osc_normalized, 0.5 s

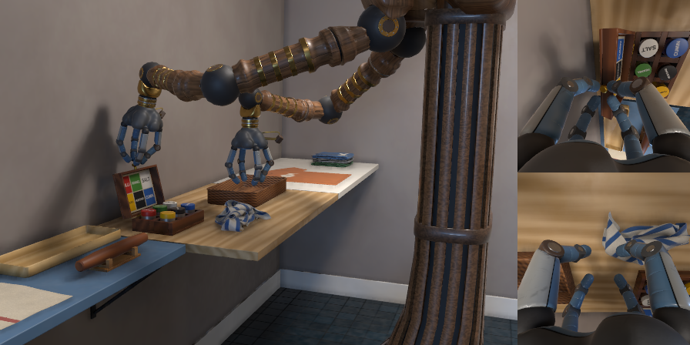R 580 -67 136, 0 0 -100, 71 70 0, 70, tips 0 -45 179, 44 0 179, 0 45 179, -44 0 179. L 890 171 217, 24 -1 -97, -70 -69 -17, 25, tips 0 22 179, 23 0 179, 0 -23 179, -23 0 179. Base. Camera -209 1913 494, 35 -92 -16, -93 -36 1

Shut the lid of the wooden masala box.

[0.000, 0.000, 0.000, 0.000, 0.000, 0.000, 0.29, 0.000, 0.000, 0.000, 0.000, 0.000, 0.000, 0.000, 0.000, 0.000, 0.000, 0.000, 0.000, 0.022, -0.005, -0.100, 0.000, 0.000, 0.000, 0.90, 0.000, -0.037, -0.020, -0.047, 0.000, -0.028, 0.000, 0.055, -0.028, 0.056, 0.000, -0.028, 0.000, 0.000, 0.000]
